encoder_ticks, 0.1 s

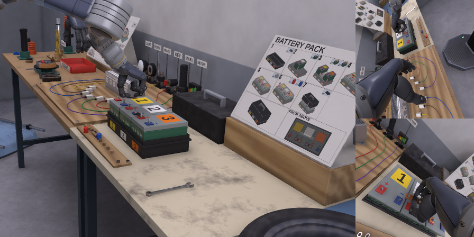R joints 38 70 -115 98 25 -62 87, 497 -117 131, 1 0 -100, 100 -2 1, 5, tips 17 33 107, 18 60 108, 7 44 64, -10 41 58, -22 41 52. L joints 68 68 -80 99 85 -88 -47, 420 270 251, -7 25 -97, -25 93 26, 85, tips 15 3 124, 21 -97 125, 4 -97 125, -12 -98 122, -27 -94 107. Torso joints 685. Base. Camera -91 -1344 534, 50 80 -32, 86 -51 6
2483,2849,742,3168,2334,1338,3040,5,17,33,107,18,60,108,7,44,64,-10,41,58,-22,41,52,2822,2819,1142,3174,3018,1047,1511,85,15,3,124,21,-97,125,4,-97,125,-12,-98,122,-27,-94,107,685,0,0,2048

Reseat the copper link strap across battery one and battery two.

2470,2831,739,3181,2315,1310,3059,0,18,41,103,19,53,104,7,45,63,-10,42,56,-22,42,51,2822,2818,1142,3173,3018,1048,1511,85,15,3,124,21,-97,125,4,-97,125,-12,-98,122,-28,-97,106,685,0,0,2048
